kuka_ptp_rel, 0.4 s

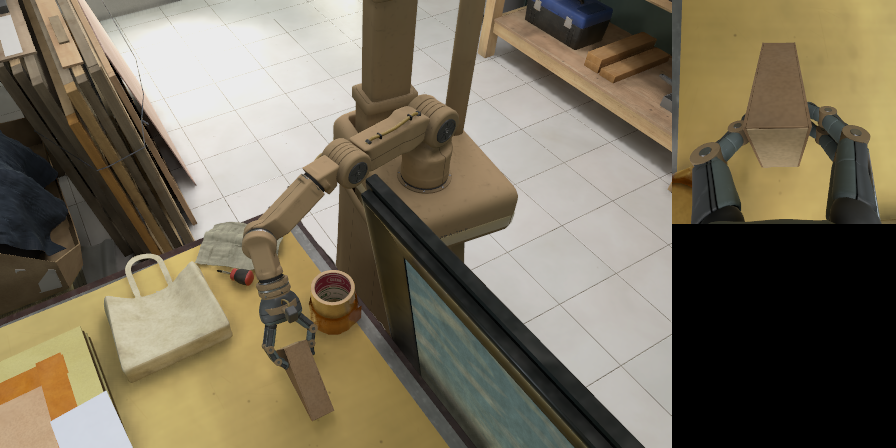R joints 72 78 38 25 70 -31, 338 -409 112, 63 1 -78, 12 -99 8, 40, tips 0 -32 122, 10 22 123, -10 22 123. Torso joints 476. Camera 892 -524 1066, -64 24 -73, 37 93 -2

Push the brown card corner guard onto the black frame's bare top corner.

PTP_REL {A1 3.26, A2 -11.95, A3 12.18, A4 3.48, A5 6.25, A6 -5.93}
GRIP(25.3)
